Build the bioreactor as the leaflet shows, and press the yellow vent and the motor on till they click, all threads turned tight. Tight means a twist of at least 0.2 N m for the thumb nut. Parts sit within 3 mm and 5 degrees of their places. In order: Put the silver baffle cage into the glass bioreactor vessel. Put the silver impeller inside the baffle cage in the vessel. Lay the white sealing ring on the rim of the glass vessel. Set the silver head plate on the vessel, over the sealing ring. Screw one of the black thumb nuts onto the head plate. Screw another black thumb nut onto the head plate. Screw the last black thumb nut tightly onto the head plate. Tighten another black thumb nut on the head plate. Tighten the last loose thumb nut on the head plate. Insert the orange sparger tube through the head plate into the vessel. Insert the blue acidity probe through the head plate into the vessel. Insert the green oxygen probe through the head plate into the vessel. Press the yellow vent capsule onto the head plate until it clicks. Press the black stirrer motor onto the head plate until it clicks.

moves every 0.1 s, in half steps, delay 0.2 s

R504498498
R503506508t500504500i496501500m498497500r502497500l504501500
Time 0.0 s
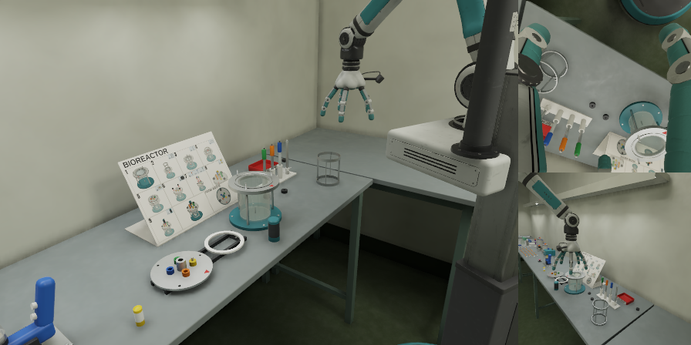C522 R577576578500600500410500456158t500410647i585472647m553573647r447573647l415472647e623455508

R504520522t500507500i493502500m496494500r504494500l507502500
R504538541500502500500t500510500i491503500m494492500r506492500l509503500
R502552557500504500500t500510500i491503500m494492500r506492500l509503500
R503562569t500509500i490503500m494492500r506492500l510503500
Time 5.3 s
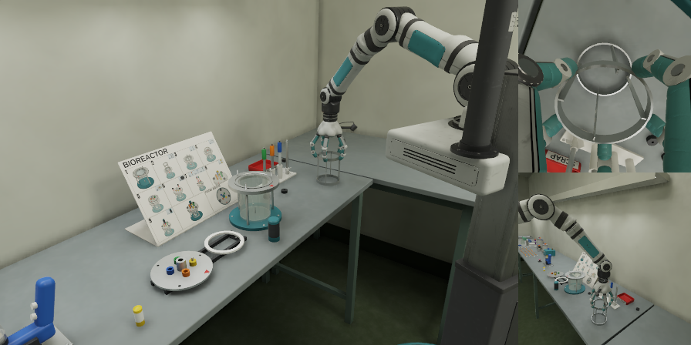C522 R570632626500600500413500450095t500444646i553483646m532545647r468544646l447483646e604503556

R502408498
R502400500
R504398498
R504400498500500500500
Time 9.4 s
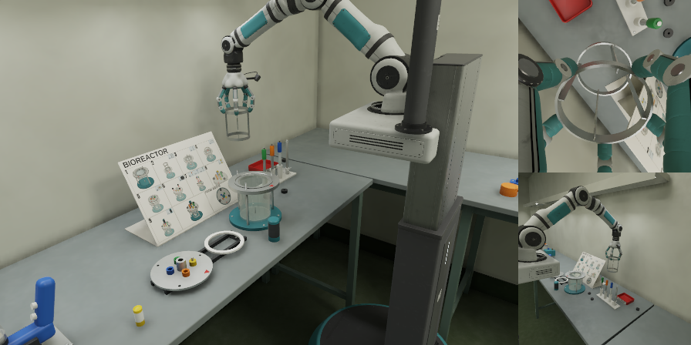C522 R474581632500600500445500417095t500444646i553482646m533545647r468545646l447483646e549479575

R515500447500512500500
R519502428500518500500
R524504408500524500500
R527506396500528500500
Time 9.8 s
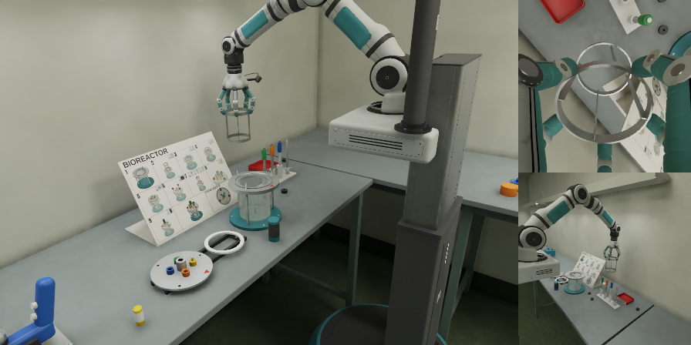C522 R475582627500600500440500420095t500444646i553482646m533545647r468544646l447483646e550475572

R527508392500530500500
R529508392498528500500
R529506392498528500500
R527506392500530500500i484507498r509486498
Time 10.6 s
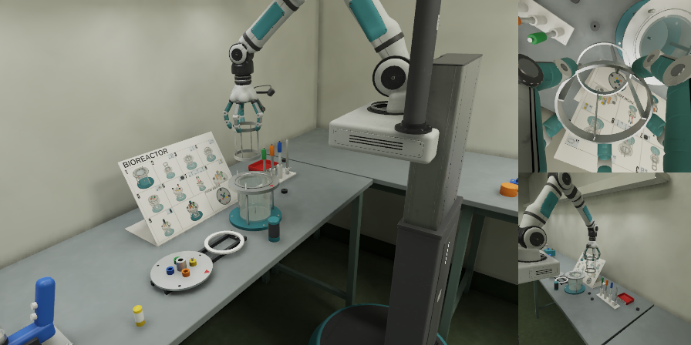C522 R485586581500600501413501452095t500444646i553483646m533545647r468544646l447483646e561461551

R522506418498522500500
R519504434498518502500
R513502451498514502500
R511498467500510500500
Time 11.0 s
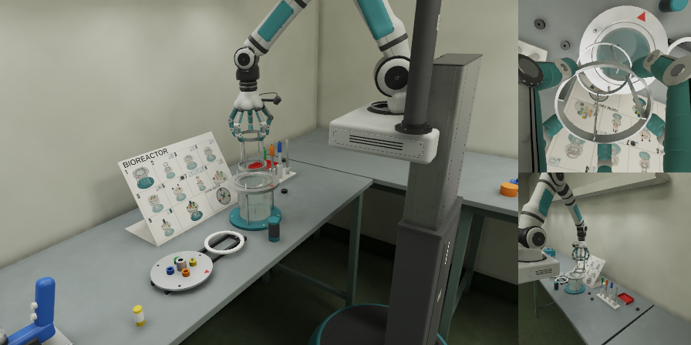C522 R490588560500600501405501469095t500444646i553483646m533545647r468544647l447483646e565458543

R508498483
hold
R502498500498500500500
hold
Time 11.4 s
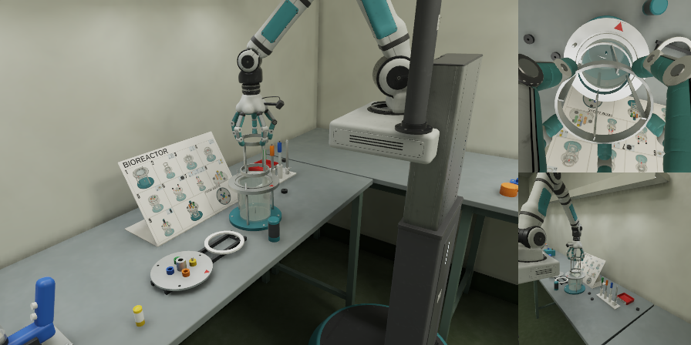C522 R492589552500600501403500476095t500444646i553483646m533545647r468544647l447483646e567457541

hold
R500498502
R496502502500502502500
R496512500
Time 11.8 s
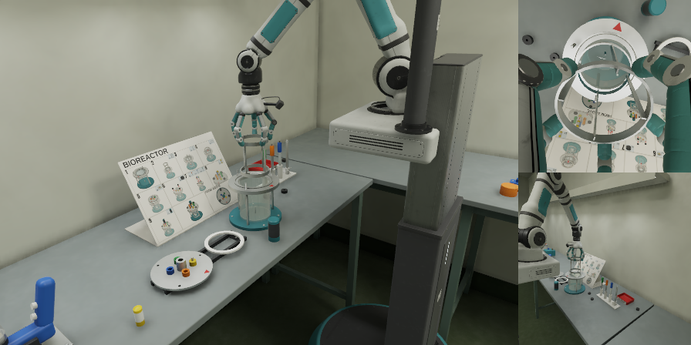C522 R492589552500600500403500476095t500444646i553483646m533545647r468544647l447483646e566457541

R498524500
R502538500
R502550500
R504554500
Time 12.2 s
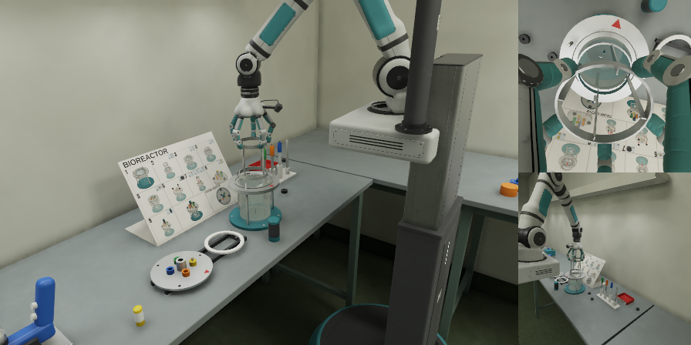C522 R491592552500600500403500477095t500444646i553483646m533545647r468544647l447483646e563458541

R504554500
R504554500
R504554500
R504554500
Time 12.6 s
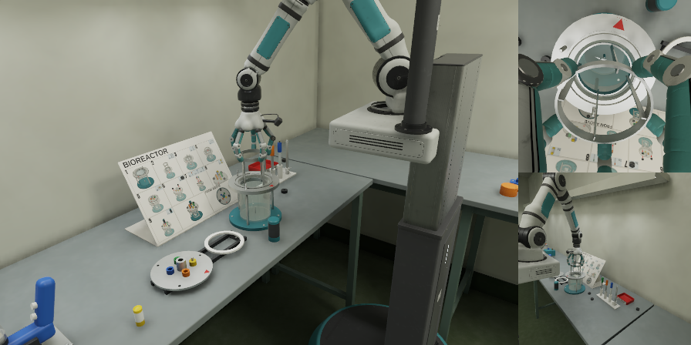C522 R491606552500600500403500477095t500444646i553483646m533545647r468544647l447483646e553464543

R504552500
R502542500
R502532500
R502522500
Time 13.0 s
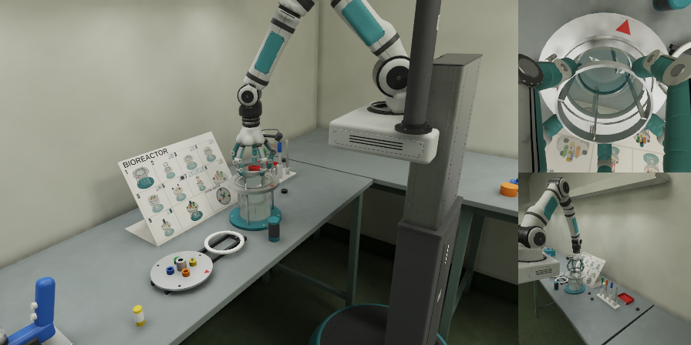C522 R491617552500600500403500477095t500444646i553483646m533545647r468544647l447483646e547469544

R504514500
R504510500
R504510500
hold
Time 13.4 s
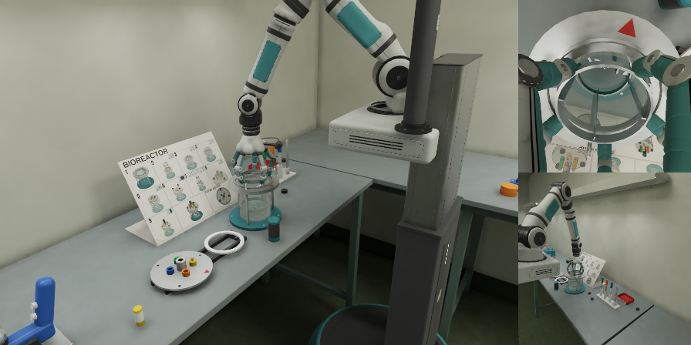C522 R491623552500600500403500477095t500444646i553483646m533545647r468544647l447483646e542472545

hold
hold
hold
R502498500t500506499i492503499m495493499r505493499l508502499
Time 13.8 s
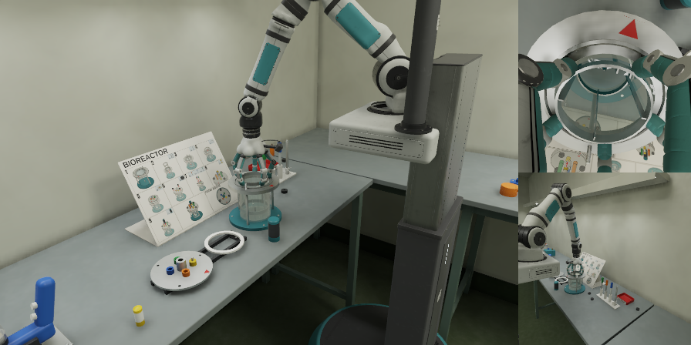C522 R491624552500600500403500477095t500444646i553483646m533545647r468544647l447483646e542473545

Rt500501500i500500501m500500501r500500501l500500501
Rt500499500i501500500m501500500r500501500l499500500
R504498500m501500500
Rt500499500i501500500m500500499r500500499l499500500
Rt500499500m500501500r499501500
Rt500497500i503499500m501503500r498502500l497499500
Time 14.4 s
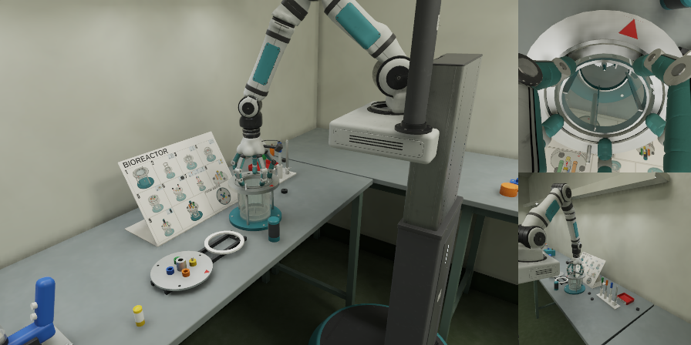C522 R491624552500600500403500477098t500443646i555482647m534546647r467546647l446483646e541473545

Rt500498500
hold
Rm501501500r499502500
R502488500r499501500
R502472500
R504460500
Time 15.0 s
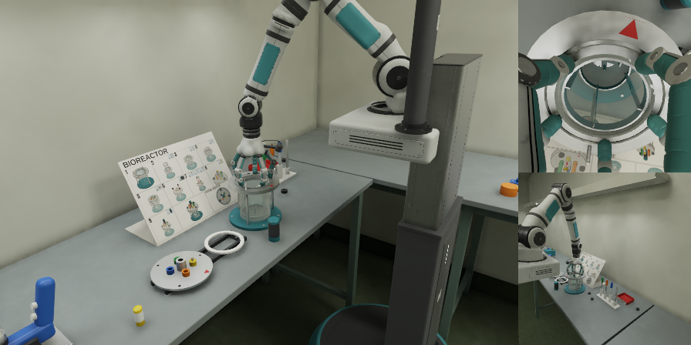C522 R491624552500600500403500477102t500440646i557482647m535548647r466548647l443482646e541473545

R504454500
R502462500
R502480500
hold
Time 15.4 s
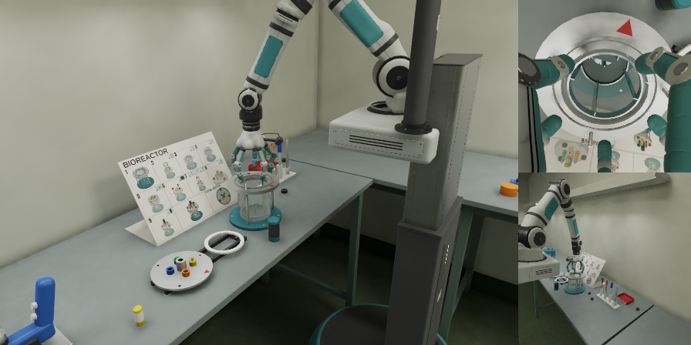C522 R491616552499600500403499477103t500440646i557482647m535548647r465548647l443482646e548468544

hold
hold
R514498520500498500500t500504500i497501500m498497500r502497500l504501500
R524498543500494500500t500507500i493502500m496494500r504494500l507502500
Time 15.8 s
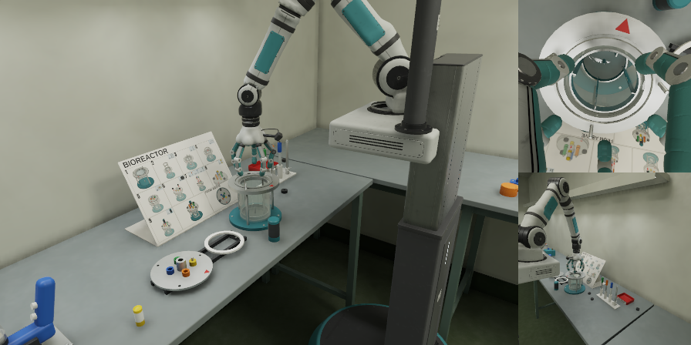C522 R490615552500600500403500477103t500440646i557482647m535548647r465548647l443482646e548468544

R533496568500490500500t500510500i490503500m494492500r506492500l510503500
R542494583500490500500t500511500i489503500m494491500r507491500l511503500
R548494597500488500500t500511500i489504500m493491500r507491500l511503500
R553496606502486500500t500511500i489504500m493490500r507490500l511503500
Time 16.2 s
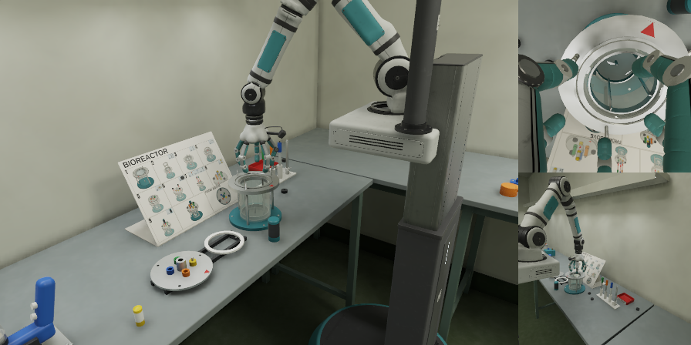C522 R494615560500600500404500473091t500447646i552483647m532544647r468543647l449484647e550467548

R553496610502486500500t500511500i489504500m493490500r507490500l511504500
R553494612502486498500t500511500i489504500m493490500r507490500l511504500
R555494612502484498500t500511500i489503500m493490500r507490500l511504500
R555494612502484500500t500511500i488503500m493490500r507490500l512504500
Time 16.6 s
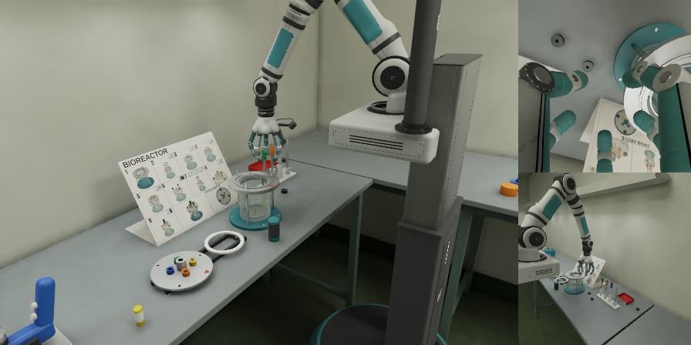C522 R505614582499600499407499464063t500461647i539488647m524532647r477532647l462487647e555466558

R555494610502486500500t500503500i496501499m498498499r502498499l503501499
R555496610502486498500t500505498i493502497m495494497r504494497l507502497
R553496612500486498500t500501500i498501500m498498500r501498500l502500500
R553496610500486500500t500504501i497501501m498497501r502497501l503501501
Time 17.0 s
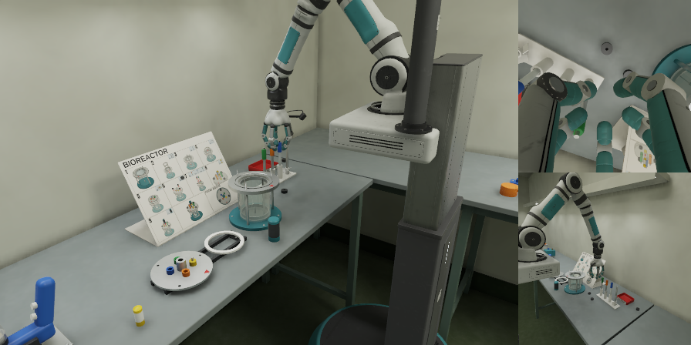C522 R516613607500600500411500454039t500473647i527491647m516522647r484522647l474492647e561467569

R551494606502486500500i498501501m499498501l502501501
R548494597502488498500t500502499i497501499m498497499r502498499l503501499
R542496585502488498500t500507497i490503496m494491496r506492496l510503496
R535498570502490500500t500501500i499501500m500499500r501500500l501500500
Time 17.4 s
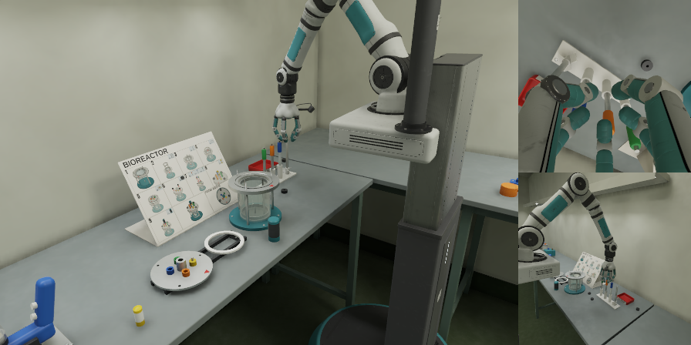C522 R528612630500600499417500444032t500476647i524492647m514520647r486519647l477492647e567470580

R527496553502494500500t500499501i501500501m501502501
R520496538502496500500l496499502
R510498521
R505498507500498500500
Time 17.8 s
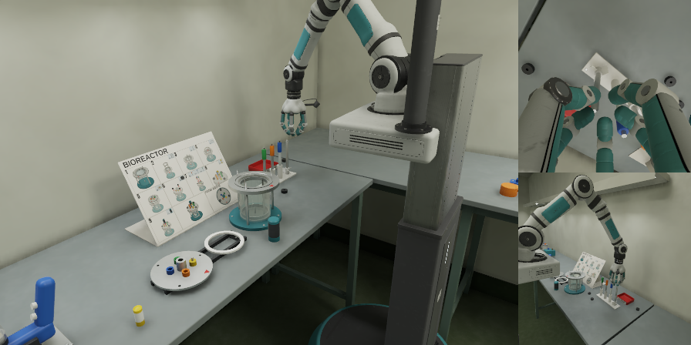C522 R535612646500600500421500439026t500479646i520494646m512516646r488517646l480493645e570474587

R502498498r499500500
hold
R500498498
hold
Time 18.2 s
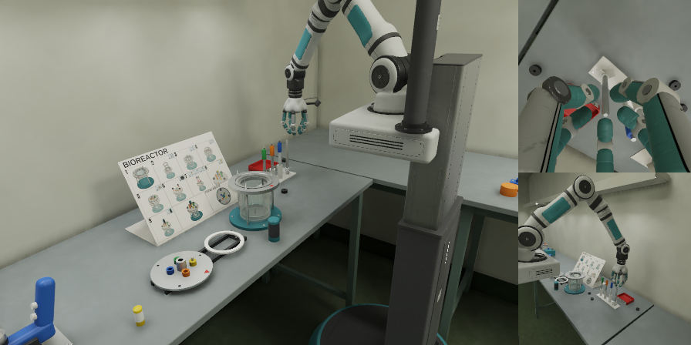C522 R536612649500600500422500437029t500477647i522493646m513518646r487519646l478493646e571474589

R492504499500496500500
R476514498500490500500
R464522496500484500500
R460526496500482500500
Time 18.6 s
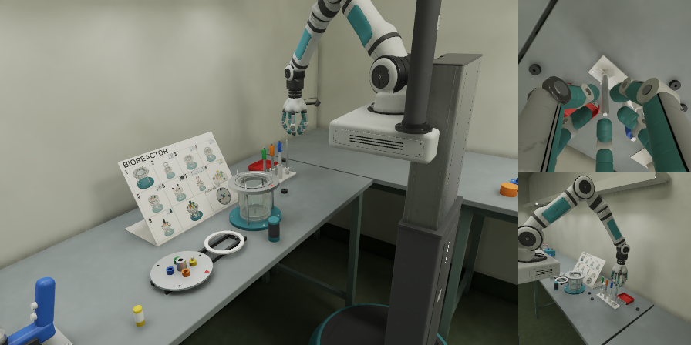C522 R535613649500600500424500435030t500477647i522493646m513518646r486518646l478493646e569476589

R470526495500486500500
R484524496
R494522499502496502500
R500522500
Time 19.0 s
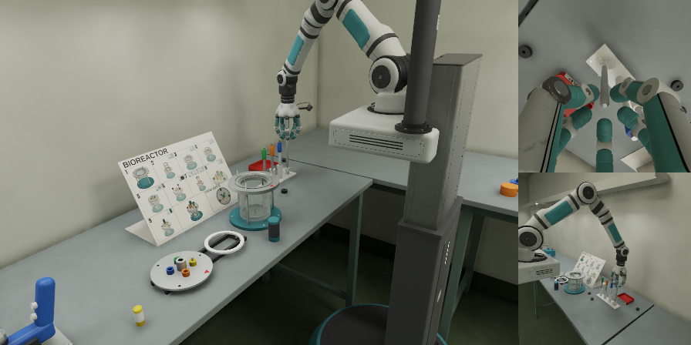C522 R528618649501600500431500428030t500477647i522493646m513518646r486518646l478493646e565480591

R502516498
R502508498
hold
hold
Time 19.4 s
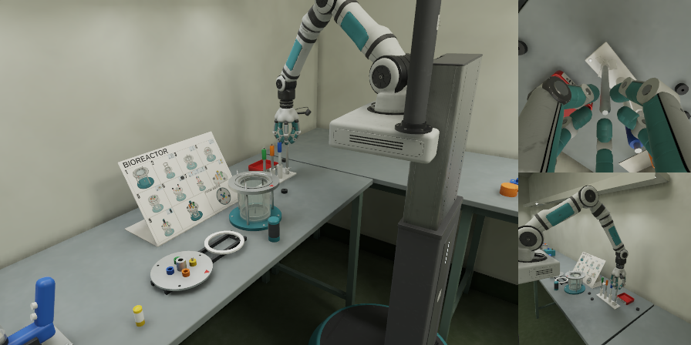C522 R527623649500600500432500427030t500477647i522493646m513518646r486518646l478493646e563482593

hold
Rt500504500i498501500m498497500r502498500l503501500
Rt500505500i496501500m497496500r503497500l504501500
Rt500505500m497496500r503496500l504501500
Rt500505500i496501500m497496500r503496500l504501500
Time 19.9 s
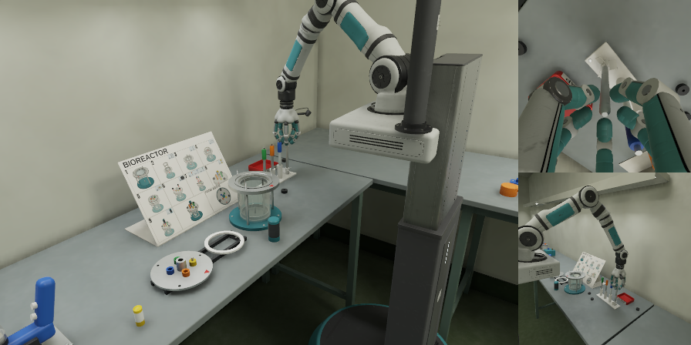C522 R527623649500600500432500427027t500479647i521493646m512517647r487518646l479493646e563482593

Rt500505500i496501500m497496500r503496500l504502500
Rt500505500i496501500m497495500r503496500l504502500
Rt500505500i496501500m497495500r503496500l505502500
Rt500505500i496502500m497495500r503496500l505501500
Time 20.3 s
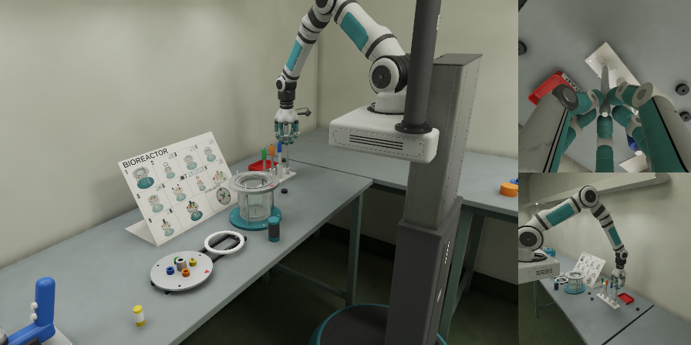C522 R527623649500600500432500427015t500486647i516495646m509513647r491513647l484495647e563482593

Rt500500499i496502500m500499499r503496500l505501500
Rt500500499i495502500r501499500l505501500
Ri495502500l502501500
Rt500506497i495501496m495493496r504494496l506502496
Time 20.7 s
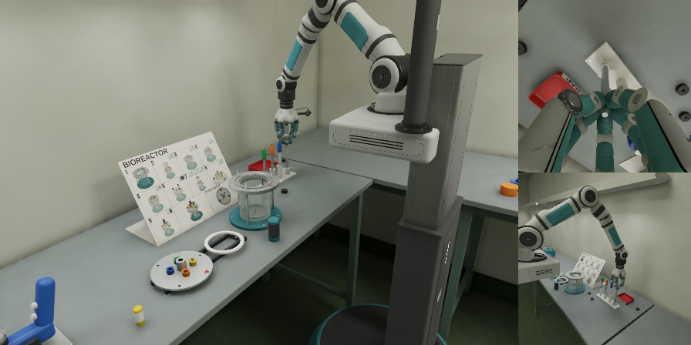C522 R527623649500600500432500427010t500487647i513496647m508511648r493510648l488496647e563482593

Rt500510495i489503492m491488493r508489492l512504492
Rt500513494i485505489m489485490r511485489l516505489
R500488500t500512494r510486490
R502472500
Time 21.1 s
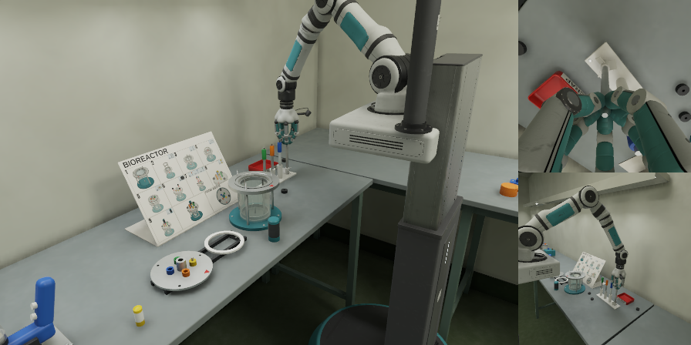C522 R527623649500600500432500427007t500489647i511496646m507509647r494509647l490496647e563482593

R502454498
R502438498i486504491
R500422496
R499406494
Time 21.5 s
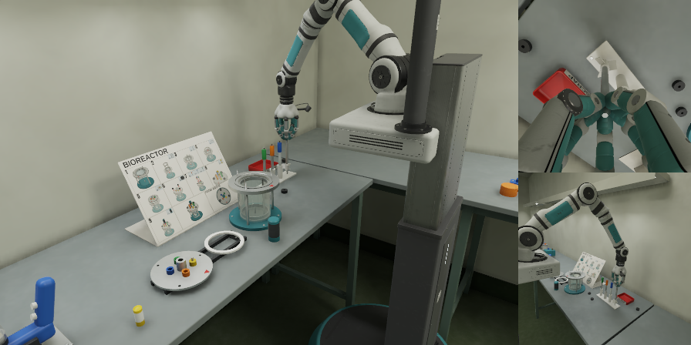C522 R527616649500600501432500427007t500489647i511497646m507509647r494509647l490496647e565479591

R499396492
R499392490
R497390488
R497390488
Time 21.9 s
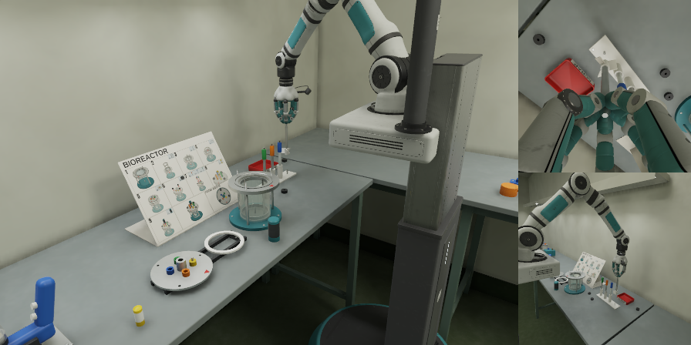C522 R526596647500600501432500427007t500489647i511496646m507509647r494509647l490496647e570470582

R489412469t500512493i487504492m489486490l514505491
R476448435
R467480408
R464496400
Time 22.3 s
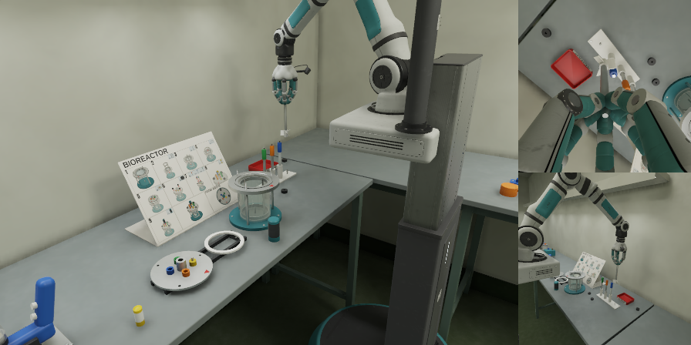C522 R524576642500600501432500427007t500489647i511496646m507509647r494509647l490496647e575462572

R464504398
R466506398
R466504398498500500500m489485489r509486490
R466504400
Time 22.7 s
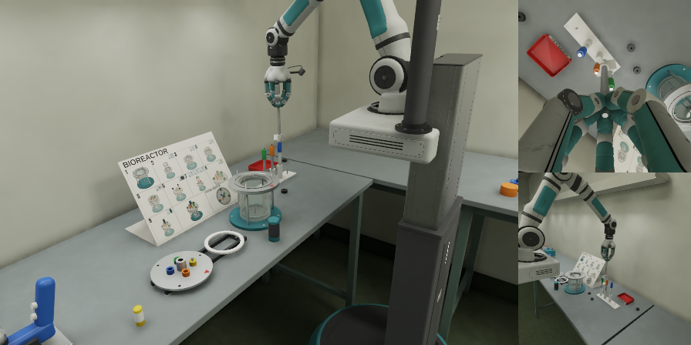C522 R515576617500600501432501427007t500489647i511496646m507509647r494509647l490496647e577456558

R464504400
R464504400
R466504398i488504493
R466504400
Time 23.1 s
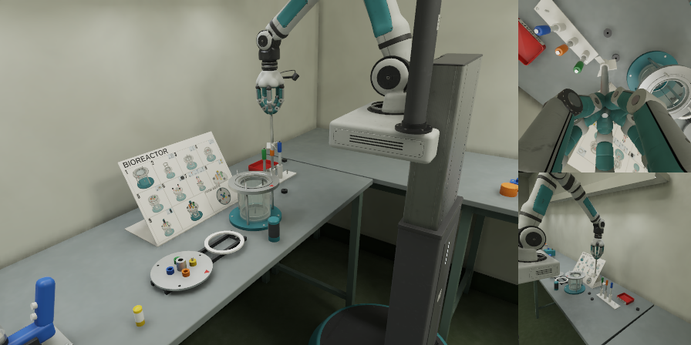C522 R508577598501600501432501427006t500489647i511496646m507509647r494509647l490496647e577455553

R466504400
R464504400
R466504400
R466506400t500513492m489485488l513505491
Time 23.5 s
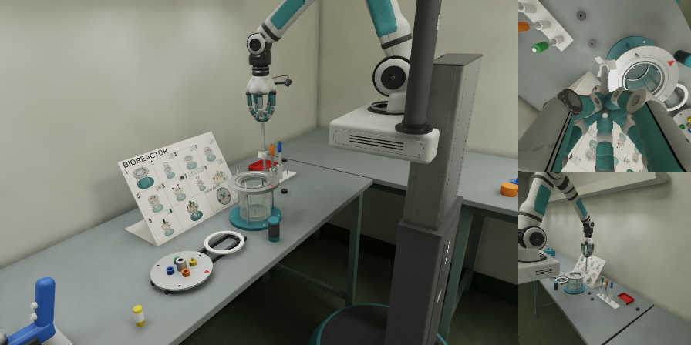C522 R498578573501600501432501427006t500489647i511496646m507509647r494509647l490496647e575454545

R469522410
R477550431
R486576458
R496590483
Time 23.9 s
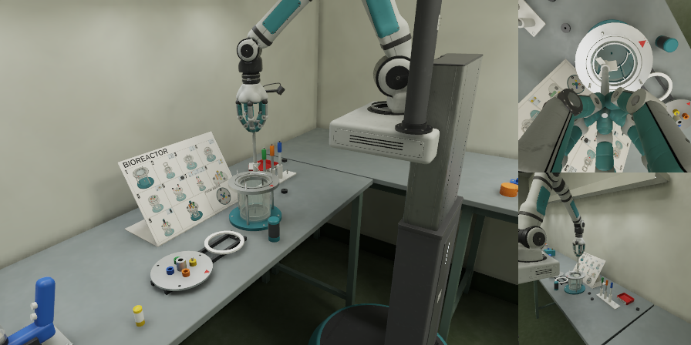C522 R492583556501600501432501427006t500489647i511496646m507509647r493509647l489496647e571455541

R502588498i489504494m489484488
R504574502
R504558500
R504542500
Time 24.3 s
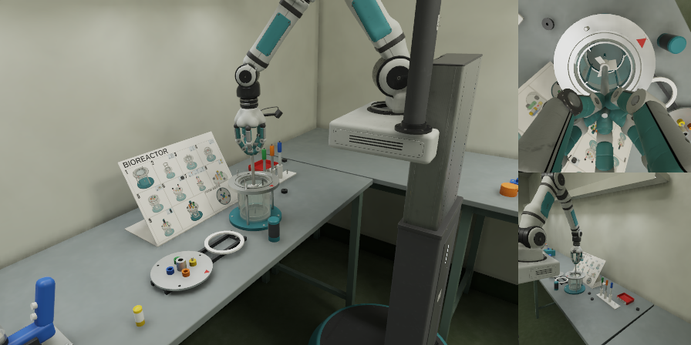C522 R490602552501600500432501427006t500489647i511496647m507509647r493509647l489496647e558461542

R504524500
R504508500
hold
hold
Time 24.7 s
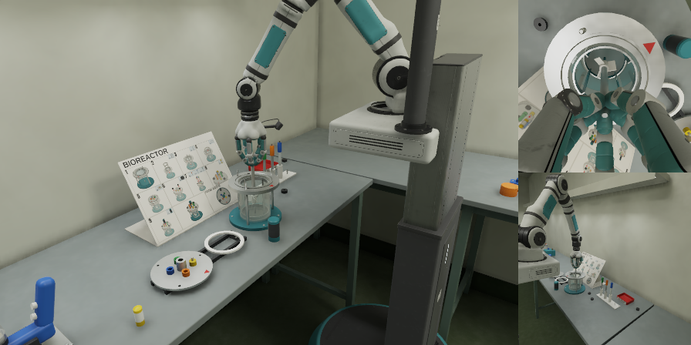C522 R490610552500600500432500427006t500489647i511496647m507509647r493509647l489496647e551465543

hold
R504498502
R506502505
R508506505498500500500t500514491l513505492
R506508503
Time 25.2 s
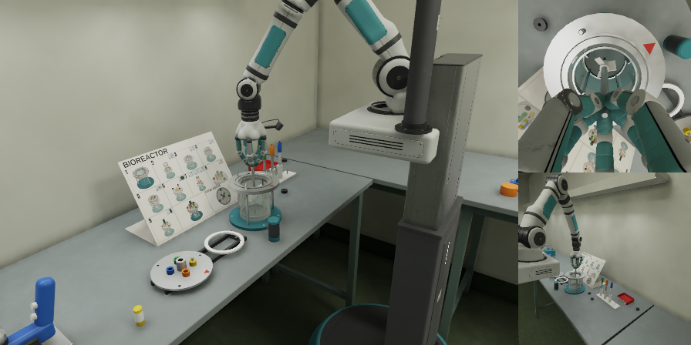C522 R491610552500600500432500427006t500489647i511496647m507509647r493509647l489496647e551465543

R504508502
R502508500t500514492i490503494m488484487
R502508500
R504508500
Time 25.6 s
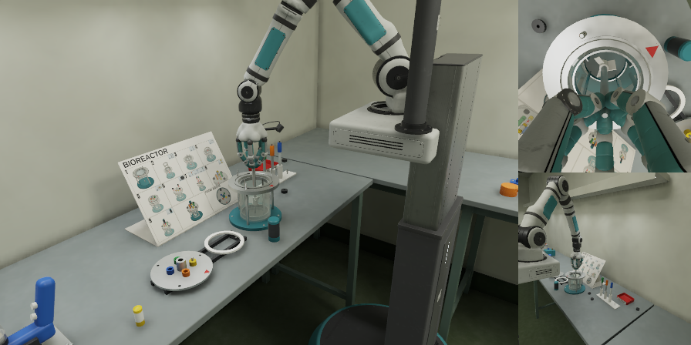C522 R491612553500600499432500427006t500489646i511496647m507509647r493509647l489496647e550466544

R504508500
R502508500
R502508500
R504508500
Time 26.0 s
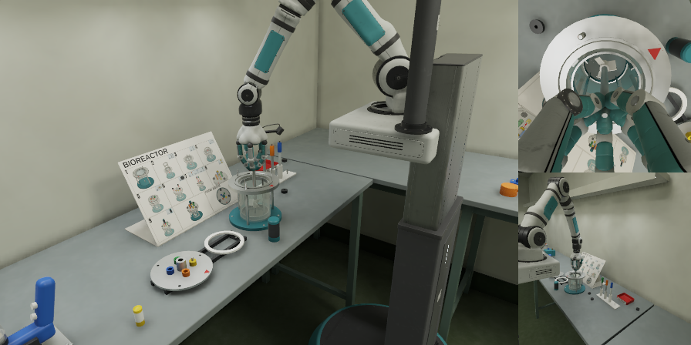C522 R491615553501600499432500427006t500489647i511496647m507509647r493509647l489496647e548468544

R504508500
R502508500
R502508500
R502508500t500515491m488483487l512505493
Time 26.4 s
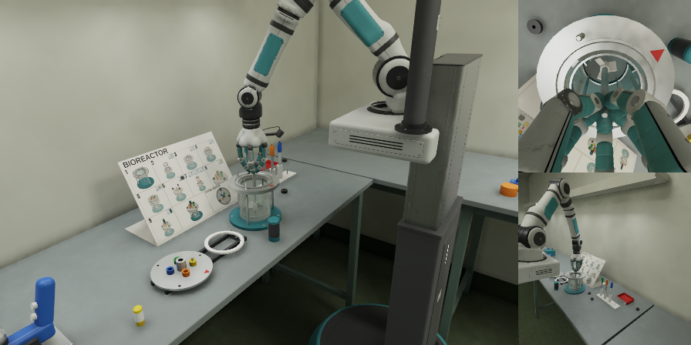C522 R491617552501600499432500427006t500489647i511496647m507509646r493509647l489496647e546469544

R504508500
R504508500
R504508500
hold
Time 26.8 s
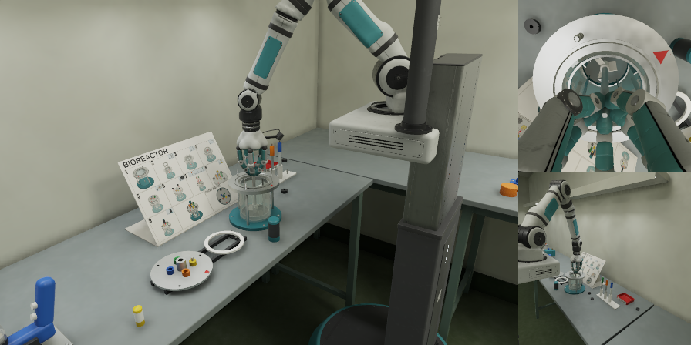C522 R491620552500600499432500427006t500489647i511496647m507509646r493509647l489496647e544471545

hold
hold
R502500498t500511494i493502496m491488491r507490493l509503495
R500502498t500503498i498501499m497496498r502497498l503501499
R500500498t500499500i501500500m500501500r500501500l499500500
